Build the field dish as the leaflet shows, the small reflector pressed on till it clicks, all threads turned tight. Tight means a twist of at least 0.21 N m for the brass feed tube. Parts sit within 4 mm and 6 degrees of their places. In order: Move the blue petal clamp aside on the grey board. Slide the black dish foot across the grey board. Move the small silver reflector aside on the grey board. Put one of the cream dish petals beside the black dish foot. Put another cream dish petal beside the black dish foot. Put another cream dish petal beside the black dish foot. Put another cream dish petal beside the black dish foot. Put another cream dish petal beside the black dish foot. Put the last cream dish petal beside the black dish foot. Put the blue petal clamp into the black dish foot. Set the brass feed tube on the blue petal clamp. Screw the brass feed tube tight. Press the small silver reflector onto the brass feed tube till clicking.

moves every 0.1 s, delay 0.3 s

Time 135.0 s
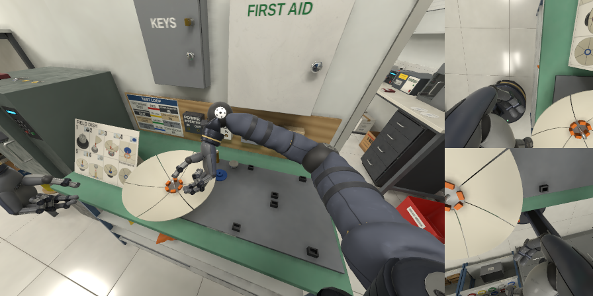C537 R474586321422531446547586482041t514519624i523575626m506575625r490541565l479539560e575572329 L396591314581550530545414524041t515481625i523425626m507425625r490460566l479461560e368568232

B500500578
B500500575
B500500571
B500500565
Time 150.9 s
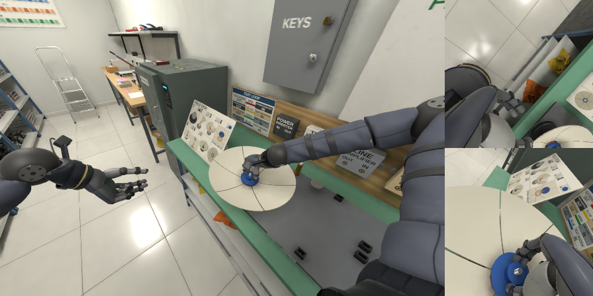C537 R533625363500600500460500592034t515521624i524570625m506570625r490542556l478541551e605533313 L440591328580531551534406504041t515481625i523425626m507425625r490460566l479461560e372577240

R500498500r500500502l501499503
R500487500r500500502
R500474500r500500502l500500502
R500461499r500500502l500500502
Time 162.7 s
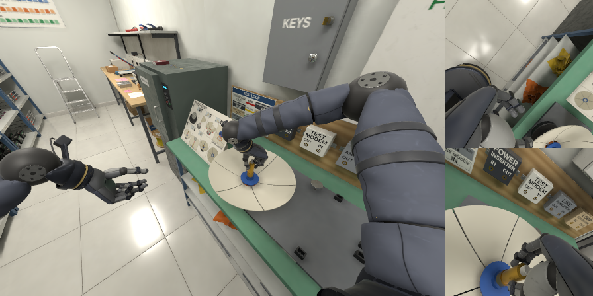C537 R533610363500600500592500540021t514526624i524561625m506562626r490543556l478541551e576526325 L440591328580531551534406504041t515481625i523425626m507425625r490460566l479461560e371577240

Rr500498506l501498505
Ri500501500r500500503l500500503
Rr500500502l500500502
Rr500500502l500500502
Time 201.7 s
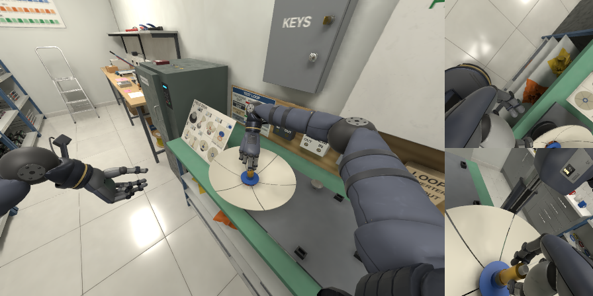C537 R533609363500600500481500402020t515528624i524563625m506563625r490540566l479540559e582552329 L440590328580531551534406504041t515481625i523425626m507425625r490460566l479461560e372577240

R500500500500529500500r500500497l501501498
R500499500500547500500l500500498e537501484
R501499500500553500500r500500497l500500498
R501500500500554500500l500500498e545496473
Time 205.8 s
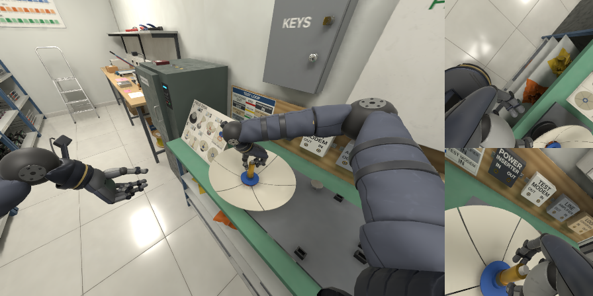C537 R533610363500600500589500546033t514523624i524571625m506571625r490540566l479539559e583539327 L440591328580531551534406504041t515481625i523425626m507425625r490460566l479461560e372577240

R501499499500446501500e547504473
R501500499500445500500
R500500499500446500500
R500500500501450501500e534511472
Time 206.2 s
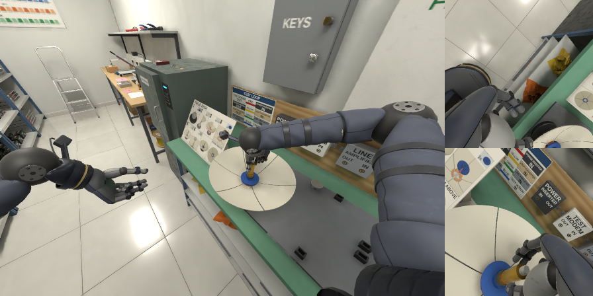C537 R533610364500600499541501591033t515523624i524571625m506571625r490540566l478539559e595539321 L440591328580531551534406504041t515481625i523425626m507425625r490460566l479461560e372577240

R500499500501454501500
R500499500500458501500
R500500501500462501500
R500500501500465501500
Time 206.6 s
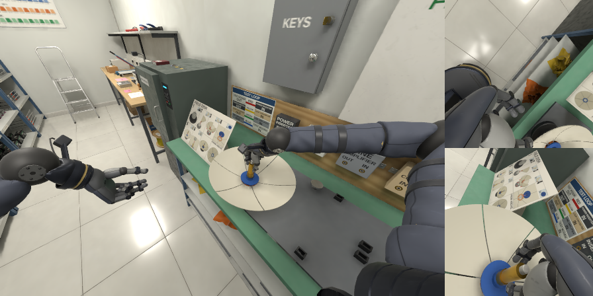C537 R533610363501600500466501594033t515523624i524571625m506571625r490540566l478539559e612543309 L440590328580531551534406504041t515481625i523425626m507425625r490460566l479461560e372577240

R500499501500466501500e502511500
R501499501500465501500
R501500500500464501500
R500500500500461500500
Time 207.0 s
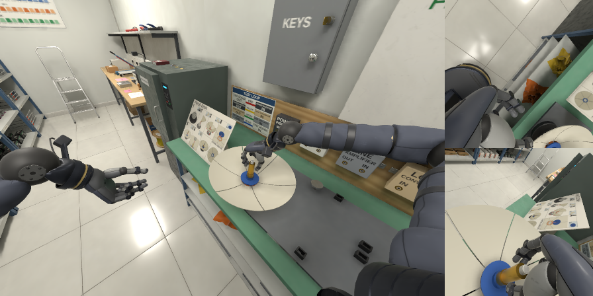C537 R533610363501600500421501562033t515523624i524571625m506571625r490540566l478539559e617545305 L440590328580531551534406504041t515481625i523425626m507425625r490460566l479461560e372577240

R499500500500457500500
R499500500500452500500
R499500500500448500500e467503528
R499500500500446500500
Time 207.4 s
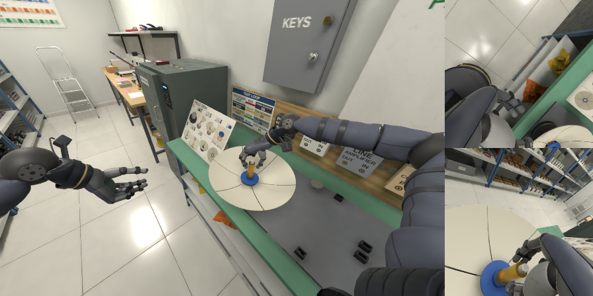C537 R533610363501600500401501511033t515523624i524571625m506571625r490540566l478539559e614549309 L440590328580531551534406504041t515481625i523425626m507425625r490460566l479461560e371577240

R500500500500446500500
R500501500500446500500e455502526
R500500500500445499500
R500500500500455499500
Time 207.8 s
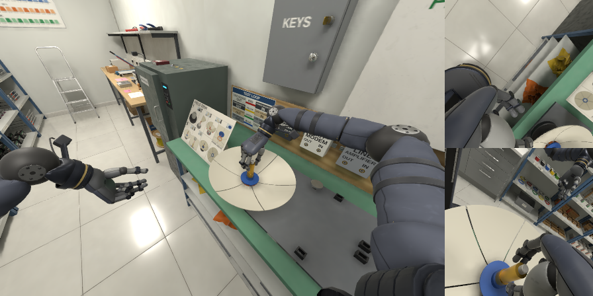C537 R533609363500600500421500438033t515523624i524571625m506571625r490540566l478539559e601552320 L440590328580531551534406504041t515481625i523425626m507425625r490460566l479461560e372577240

R500500500500477499500e481497507
hold
hold
R501500500500500499500t500505500i500495500m500495500
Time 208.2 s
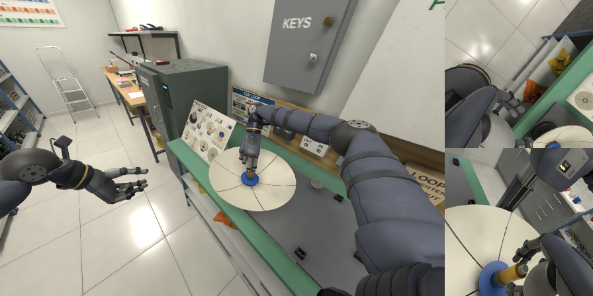C537 R533610363499600499475499403033t515523624i524571625m506571625r490540566l478539559e584553329 L440591328580531551534406504041t515481625i523425626m507425625r490460566l479461560e372577240

hold
Rt500505500i500495500m500495500
Rt500504500i500495500m500495500
Rt500504500i500495500m500495500
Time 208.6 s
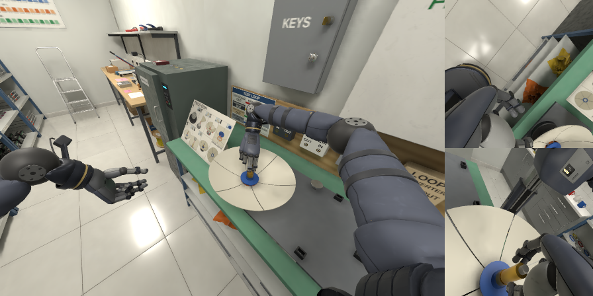C537 R533610363500600500481499402028t515525624i524568625m506568625r490540566l478539559e582552329 L440591328580531551534406504041t515481625i523425626m507425625r490460566l479461560e371577240

Rt500504500i500499500m500495500
Rt501503499i500498499m500499499
Rt502511497i499495498m500496498r500501498l500501498
Rt502518494i499491497m499492496r500500497l501500497
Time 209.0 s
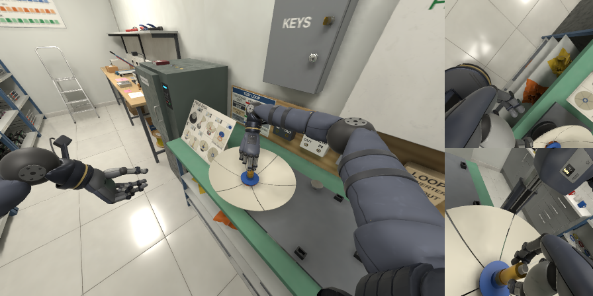C537 R533610363500600500481500402020t515529625i524564626m506563626r490540566l478539559e582552329 L440591328580531551534406504041t515481625i523425626m507425625r490460566l479461560e372577240

Rt502519493i498490497m499491496r500500497l501501497
R501500499500510500500t502519494i498489497m500491496r500500497l501501497
R501500499501532500500r500500497
R501500499501548500500r500500497l500500498e539499483
R501500500500554500500r500500497l500500498
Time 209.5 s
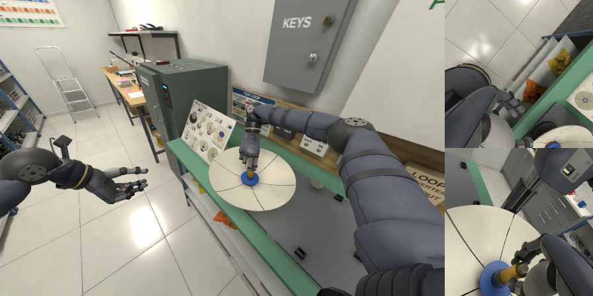C537 R533610363500600500481500402017t515531624i524563625m506563625r490540563l479539557e582552329 L440591328580531551534406504041t515481625i523425626m507425625r490460566l479461560e372577240

R501500500500555500500
R500500500500555501500t504519494r500501497l500501498e544498470
R500500500501553501500
R500500500501550501500e531493472
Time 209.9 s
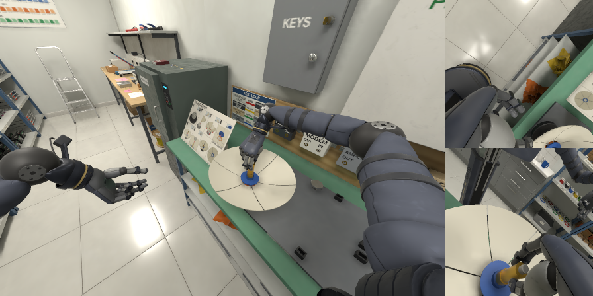C537 R533610363501600500428501431017t513531624i524562625m507562625r490540560l479540554e596552323 L440590328580531551534406504041t515481625i523425626m507425625r490460566l479461560e371577240

R500499500500547501500m499491497r499501499l500501499e523489476
R500500500500542500500
R500500500500537500500
R500500500500535500500t504519494r500502499
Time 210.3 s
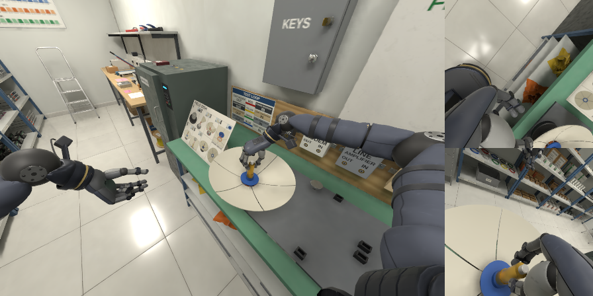C537 R533610364501600500400501502017t514530624i524562625m507562625r490541557l479541552e612551311 L440591328580531551534406504041t515481625i523425626m507425625r490460566l479461560e371578240

R500500500500535500500
R499500500500536500500e500505501
R499500500500537500500
R500500500500540500500
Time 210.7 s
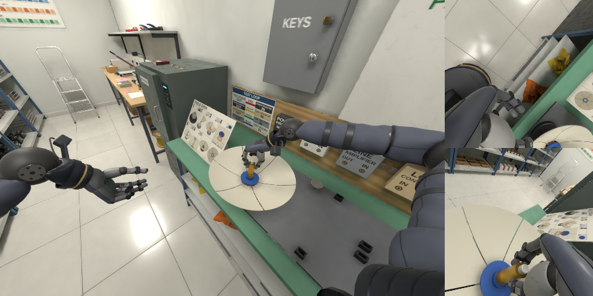C537 R533610363500600500418500557017t514530624i524562625m506562625r490542556l478542551e617547305 L440590329580531551534406504041t515481625i523425626m507425625r490460566l479461560e372577240

R499499500500543500500
R499500500500547499500
R499500501500552499500e463491531
R499499501500555499500
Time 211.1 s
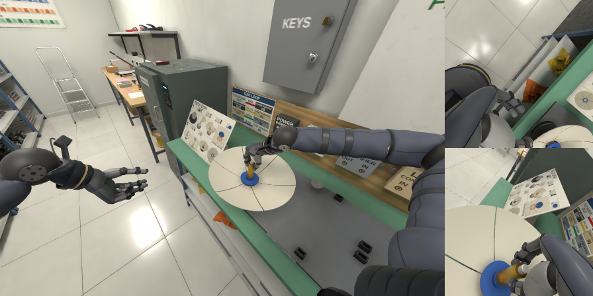C537 R533610363500600500459500591017t514530624i524562625m506562625r490543556l478542551e616548307 L440591328580531551534406504041t515481625i523425626m507425625r490460566l479461560e371577240

R499499501500555499500e453494531
R499500501499555499500
R500500501499556499500t506520493e456496522
R500499500499546499500t503511497i499495498m500496498e463491515
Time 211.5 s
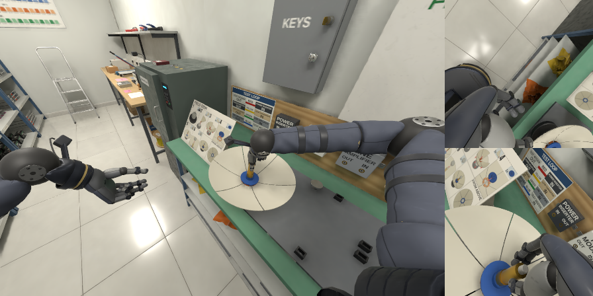C537 R533610363499600500532500595017t514530624i524562625m506562625r490543556l478542551e602545318 L440590329580531551534406504041t515481625i523425626m507425625r490460566l479461560e371577240

R499499500499524499500t500501500i500499500m500499500
Rt500499500i500501500m500501500
Rt501497500i500503500m500502500
R500500500t501497500i500504500m500503500
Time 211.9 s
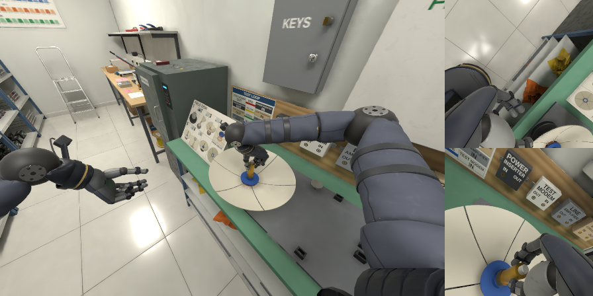C537 R533610363500600501589500546017t514530624i524562625m506562625r490543556l478542551e585543327 L440591328580531551534406504041t515481625i523425626m507425625r490460566l479461560e372577240

Rt501494500i500507500m500507500r500499502l500499501
Rt501496500r500498503l501498503
Rt501497500r500498507l500499503
Rr500500504l501499505
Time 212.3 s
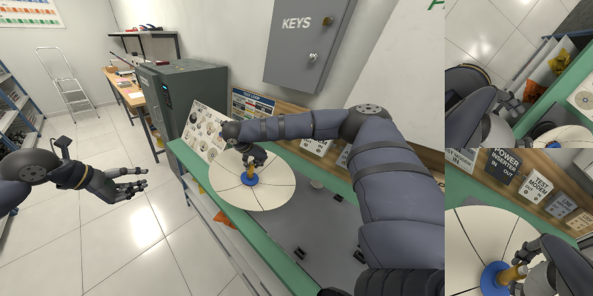C537 R533610363500600500591500541023t513527624i524565625m506565625r490543556l478542551e583543328 L440591328580531551534406504041t515481625i523425626m507425625r490460566l479461560e371578240

Rt501500500r500499503
Rr500500502l500500503
Rr500500502l500500502
Rr500500502l500500502
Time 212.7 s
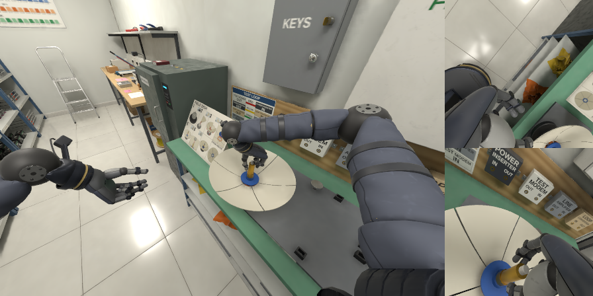C537 R533610363500600500591500541033t514523624i524571625m506571625r490541562l478540555e583543328 L440591328580531551534406504041t515481625i523425626m507425625r490460566l479461560e372577240

Rr500500502
hold
R500500500500490500500r500499501l500499501
R500500500500469500500r500499501e522495490
R501499500500452500500
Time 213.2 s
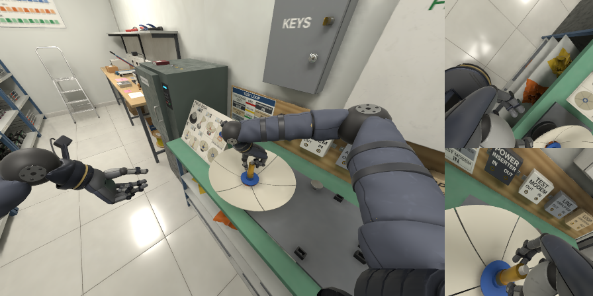C537 R533610363500600500591500541033t515523624i524571625m506571625r490541565l478540559e583543328 L440591328580531551534406504041t515481625i523425626m507425625r490460566l479461560e372577240

R501499499500446501500e543498477
R501499499500445501500
R500499499501445501500
R500500500501447501500e541510469
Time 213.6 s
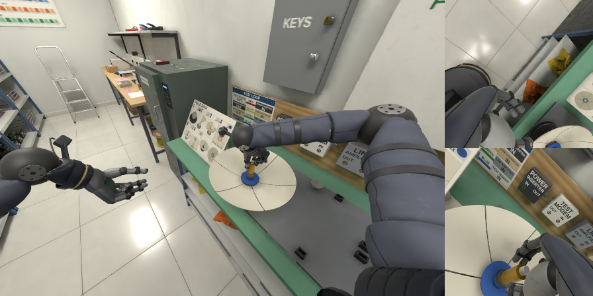C537 R533610363501600499560500580033t515523624i524571625m506571625r490540566l478539560e591542324 L440591328580531551533406504041t515481625i523425626m507425625r490460566l479461560e372577240

R500500500500450501500
R500499500500453501500
R500499501500458501500
R500499501500463501500e510503490
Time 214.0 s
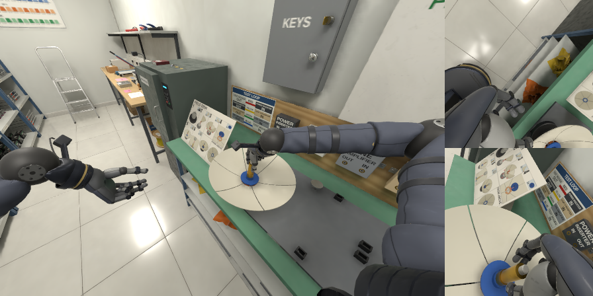C537 R533610363501600499484501599033t515523624i524571625m506571625r490540566l478539560e609544312 L440590328580531551534406504041t515481625i523425626m507425625r490460566l479461560e372577240

R500500501500465501500
R500500501500465501500
R501500500500465501500
R500499500501464501500
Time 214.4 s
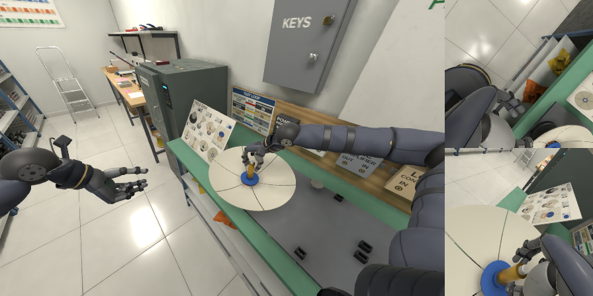C537 R533610363501600499431501572033t515523624i524571625m506571625r490540566l478539560e617547305 L440591328580531551534406504041t515481625i523425626m507425625r490460566l479461560e372577240

R500500500501461500500
R500500500500457500500
R499500500499453500500
R499500500500448500500e467502528
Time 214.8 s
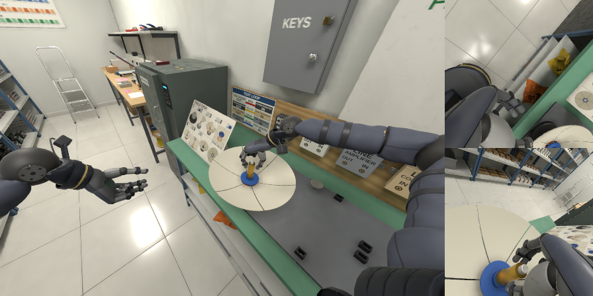C537 R533610363500600500406500534033t515523624i524571625m506571625r490540566l478539560e616549307 L440591328580531551534406504041t515481625i523425626m507425625r490460566l479461560e372577240

R499500500500445500500
R500499501500445500500
R500500500500445500500e454502527
R500501500500445499500
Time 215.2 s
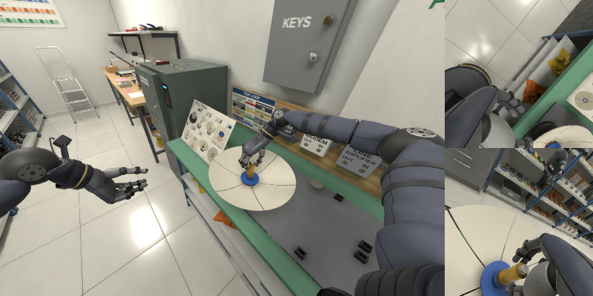C537 R533609363500600500410500456033t515523624i524571625m506571625r490540566l478539560e606551316 L440590328580531551534406504041t515481625i523425626m507425625r490460566l479461560e371577240

R500500500500455499500e463498516
R500500500500477499500
hold
R502500499500499499500
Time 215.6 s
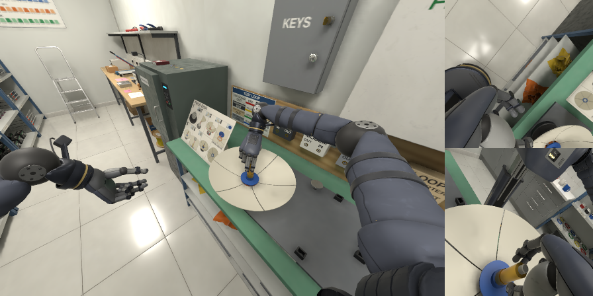C537 R533610363499600500469499405033t515523624i524571625m506571625r490540566l478539560e587553327 L440591328580531551534406504041t515481625i523425626m507425625r490460566l479461560e372577240

Rt500505500i500495500m500495500
R500500500
Ri500495500m500495500
Rt500504500i500495500m500495500
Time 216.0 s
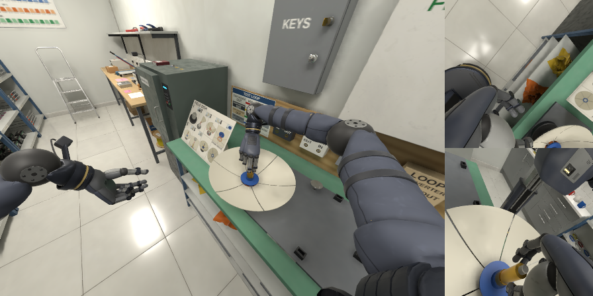C537 R533610363499600499481499402033t515523624i524570625m506571625r490540566l478539560e582553329 L440591328580531551534406504041t515481625i523425626m507425625r490460566l479461560e371578240

Rt500504500i500495500m500495500
Rt500501500i500495500m500495500
Rt500502499i500498499m500498499
Rt501510497i499495498m500496497r500500498l501501498
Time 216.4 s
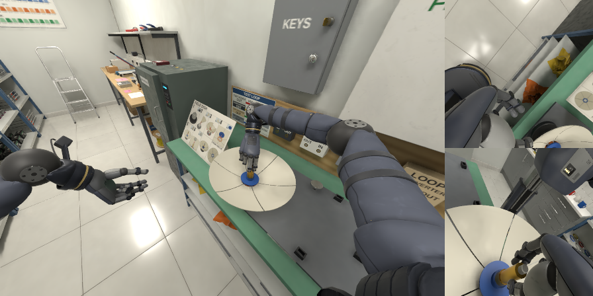C537 R533610363500600500481499402021t515528624i524564626m506564626r490540566l478539560e582553329 L440591328580531551534406504041t515481625i523425626m507425625r490460566l479461560e372578240

Rt502519494i498492497m500493496r500500497
Rt502520494i498490497m500491496r500500497l501501497
R500500500501510500500r500500497
R500500500501530500500r500500497l501500498e522500492
R501499500500545500500r500500497l500500498
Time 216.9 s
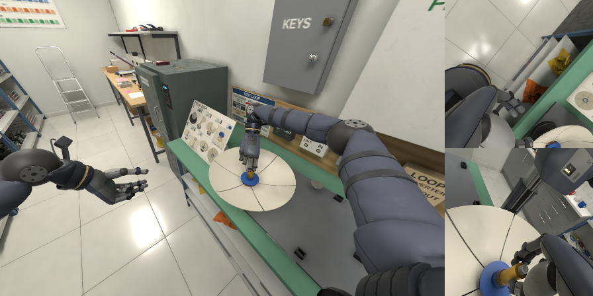C537 R533610363500600500481500402018t515530624i524563625m506562625r490540564l479539558e582553329 L440591328580531551534406504041t515481625i523425626m507425625r490460566l479461560e372578240

R501499500500551500500r500500497l500500498e541498479
R500500500500552500500
R500499500500552501500r500501497l500501498
R500499500500551501500e538495471
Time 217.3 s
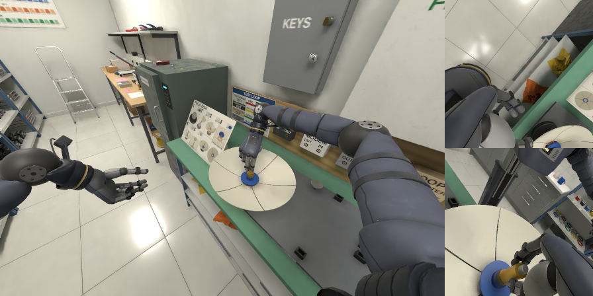C537 R533610363500600500445500416017t515530624i524562625m506562625r490540561l479540556e591553326 L440591328580531551534406504041t515481625i523425626m507425625r490460566l479461560e372577240

R500499500501550500500
R500499500501547500500r500501499l500501498e526492475
R500499500501542501500
R500499500500539501500e512489485
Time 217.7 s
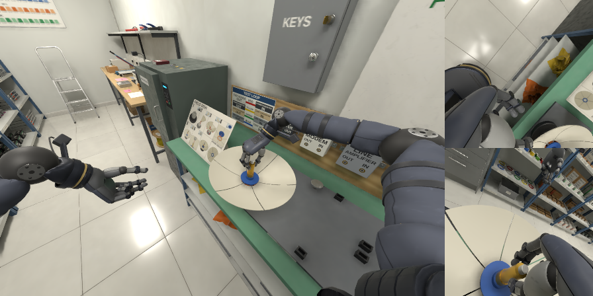C537 R533609363500600500402500478017t514530624i524562625m506562625r490541558l478541553e608551315 L440590328580531551534406504041t515481625i523425626m507425625r490460566l479461560e371577240

R500499500500537500500t503519494r499501499
R500499500500535500500
R500499500500534500500e502507499
R500499500500537500500e499516504
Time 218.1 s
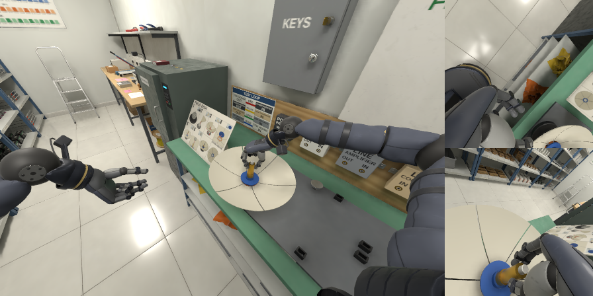C537 R533610363500600500406500535017t514530624i524562625m506562625r490542557l478542551e616548306 L440591328580531551534406504041t515481625i523425626m507425625r490460566l479461560e372578240

R500499500500541500500e493517510
R500499501500539500500
R500499501501524500500e491507510
Rt505519494r500501499
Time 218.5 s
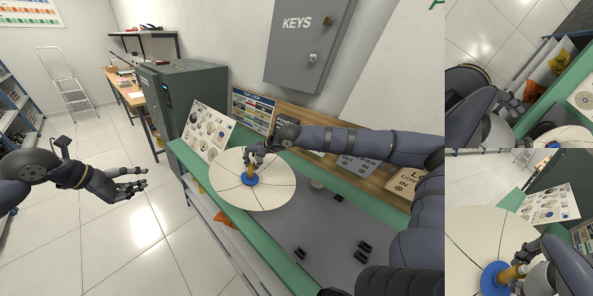C537 R533610363500600500442500581017t514530624i524562625m506562625r490542556l478542551e617550305 L440591328580531551534406504041t515481625i523425626m507425625r490460566l479461560e372577240

hold
hold
R500499500499508500500t506523492i498489496m499489495
R500499500499516500500t506527489i498487495m499487494
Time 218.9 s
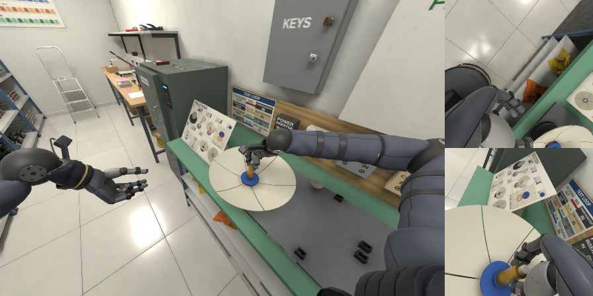C537 R533610363500600501475499597017t513530624i524562625m506562625r490542556l478542551e615553309 L440591328580531551534406504041t515481625i523425626m507425625r490460566l479461560e372577240

R500499500500519500500t506528489i497486495
R500499500500519500500t507529489i497485495m500487495
R499499500500519500500
R500499500500519499500
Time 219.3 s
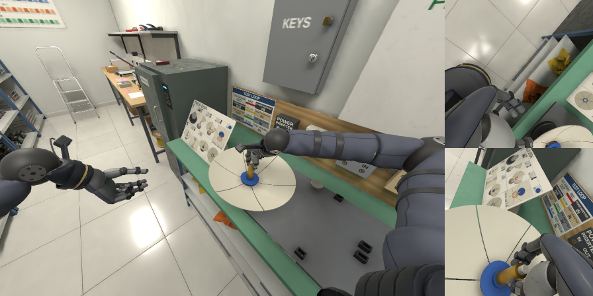C537 R533610363500600500486500599016t514530624i524561625m506561625r490543556l478542551e613553311 L440591328580531551534406504041t515481625i523425626m507425625r490460566l479461560e372577240

R500499500500519499500e485494512
R500499500500517500500t509529488m499486493
R500499500500511500500
Rt511529488
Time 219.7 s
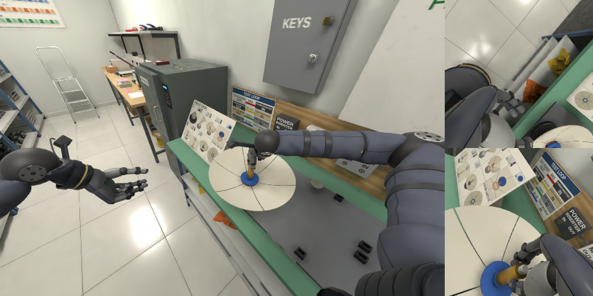C537 R533610363500600500514500599016t512530624i524561625m506562625r490543556l478542551e607553315 L440591328580531551534406504041t515481625i523425626m507425625r490460566l479461560e372577240

hold
Rt512530488
R500499500500502500500
R500499500500508500500
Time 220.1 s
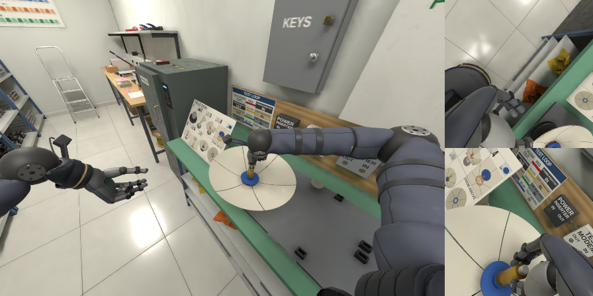C537 R533610363500600500530500595015t511531624i524560625m506562625r490543556l478542551e604551318 L440590328580531551534406504041t515481625i523425626m507425625r490460566l479461560e372577240

R500499500500515500500t513530488
R500499500499519500500
R500499500499519500500
R500499500500519500500
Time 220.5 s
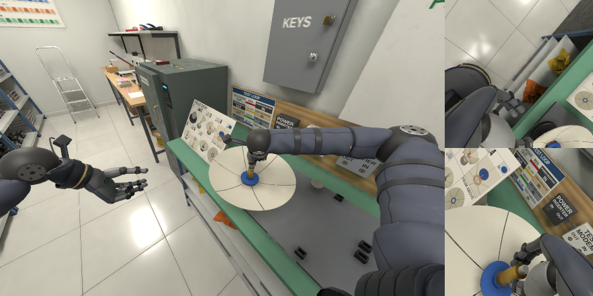C537 R533610363500600501534500594015t511531624i524560625m506562625r490543556l478542551e603551319 L440590328580531551534406504041t515481625i523425626m507425625r490460566l479461560e372577240

R500499500500518500500t514530488
R500499500500512499500
Rt516530487i496486494
R500499500500501500500
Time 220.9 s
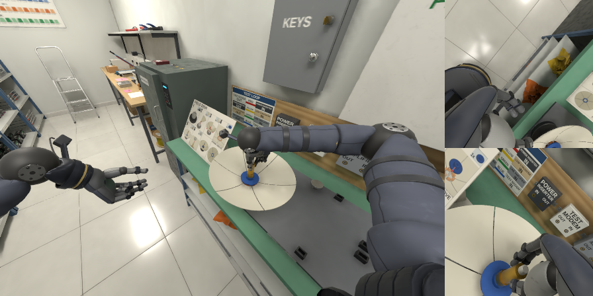C537 R533610363500600500558500581015t511531624i525560625m506562625r490543556l478542551e596552323 L440590328580531551534406504041t515481625i523425626m507425625r490460566l479461560e372577240

hold
Rt513523492i498489496m500489496
Rt505508498i499496499m500496499
Rt500499500i500501500m500501500
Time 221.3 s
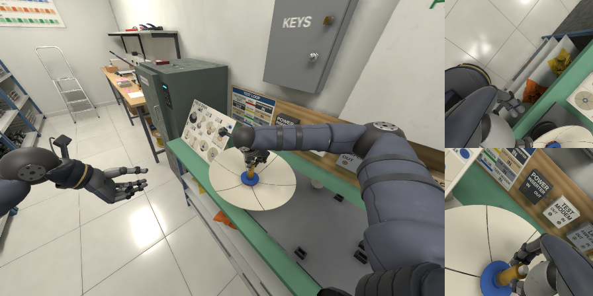C537 R533610363500600500566500575015t511531624i524560625m506562625r490543556l478542551e594552324 L440590328580531551534406504041t515481625i523425626m507425625r490460566l479461560e372577240

Rt500498500i500502500m500502500
Rt501497500i500503500m500503500
Rt501497500i500504500m500504500
Rt503492500i499509500m500508500r500498504l501498502
Rt503494500l501497503
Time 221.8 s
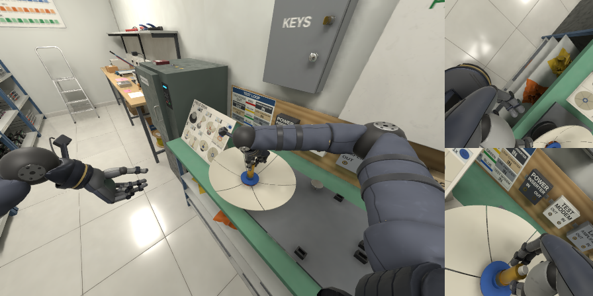C537 R533609363500600500566500575020t510528624i525562625m506563626r490543556l478542551e594552324 L440590328580531551534406504041t515481625i523425626m507425625r490460566l479461560e372577240

Rt503497500r500498507l500499504
Rl500499503
Rr500500504
Rr500500502l500500502
